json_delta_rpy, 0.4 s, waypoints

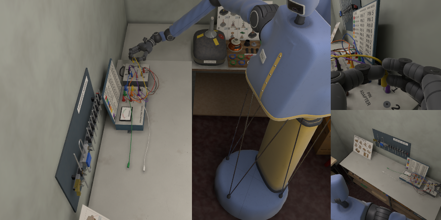R 724 -698 943, 80 60 -7, 60 -80 -6, 0, tips 0 -13 159, 15 3 160, -15 11 161. Base. Camera 898 1048 2503, -14 -62 -77, -97 24 -2

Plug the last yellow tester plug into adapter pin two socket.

{"arm": {"position": {"x": 2.0, "y": -4.9, "z": -22.7}, "rotation": {"roll": -0.1, "pitch": 0.0, "yaw": -0.4}, "thumb": {"thumb_x": 0.0, "thumb_y": 10.1, "thumb_z": -6.1}, "index": {"index_x": 0.0, "index_y": -7.2, "index_z": -5.1}, "middle": {"middle_x": 0.0, "middle_y": -10.2, "middle_z": -5.2}}, "base": {"forward": 0.1, "left": 0.0, "turn_left": 0.0}}
